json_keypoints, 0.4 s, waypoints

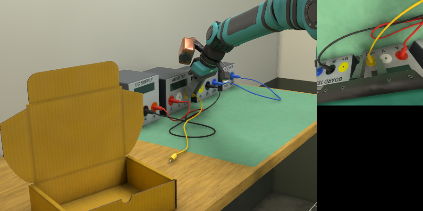R 739 -228 910, 49 9 -87, -17 98 0, 28. Base. Camera -362 971 1340, 70 -66 -28, -69 -72 -2
{"arm": {"points": [680.3, -238.2, 1013.8, 743.3, -251.4, 909.6, 734.8, -203.9, 909.7]}, "base": [0.0, 0.0, 0.000]}

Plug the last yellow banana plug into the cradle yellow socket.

{"arm": {"points": [636.1, -213.3, 1053.9, 699.0, -226.1, 949.8, 690.7, -179.4, 949.8]}, "base": [0.5, 0.1, 0.001]}
